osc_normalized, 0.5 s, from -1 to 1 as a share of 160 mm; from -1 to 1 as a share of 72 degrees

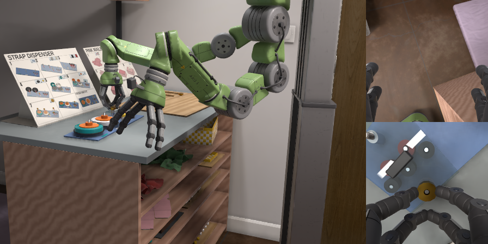R 689 -188 50, 1 0 -100, 82 57 1, 19, tips 17 -17 146, 18 18 146, -18 5 145, -18 -4 145. L 425 542 133, 30 30 -91, 82 -57 8, 126, tips 18 74 147, 18 -74 147, -18 -74 147, -18 74 147. Base. Camera 183 1621 449, 10 -96 -24, -99 -11 3

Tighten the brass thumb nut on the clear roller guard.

[-0.015, -0.009, 0.000, -0.002, 0.002, -0.114, 0.94, 0.000, 0.000, 0.000, 0.000, 0.000, 0.000, 0.000, 0.000, 0.000, 0.000, 0.000, 0.000, 0.000, 0.000, 0.000, 0.000, 0.000, 0.000, -1.00, 0.000, 0.000, 0.000, 0.000, 0.000, 0.000, 0.000, 0.000, 0.000, 0.000, 0.000, 0.000, 0.000, 0.000, 0.000]
